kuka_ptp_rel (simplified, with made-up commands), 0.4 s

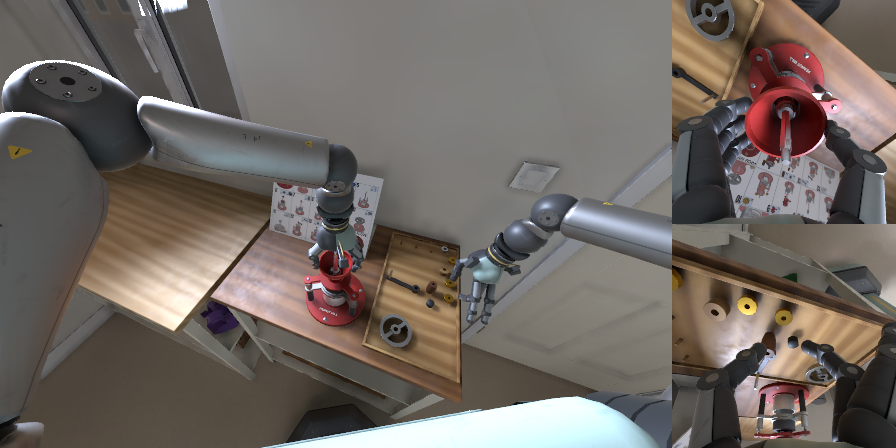R joints 107 81 -125 109 -63 9 -58, 422 -416 96, 4 25 -97, -99 10 -1, 40, tips 0 -30 145, 23 102 129, 0 28 147, -23 102 129. L joints 113 0 -115 95 -62 21 94, 483 -59 197, 1 -1 -100, 1 100 -1, 85, tips 0 54 145, 23 -43 147, 0 -49 147, -23 -43 147. Torso joints 830. Base. Camera 136 -13 698, 70 -9 -71, -13 -99 0

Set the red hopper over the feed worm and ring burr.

R: GRIP(40.4)
L: PTP_REL {A1 -0.75, A2 -0.20, A3 -0.40, A4 -0.35, A5 0.29, A6 -0.62, A7 -0.17}
L: GRIP(70.4)
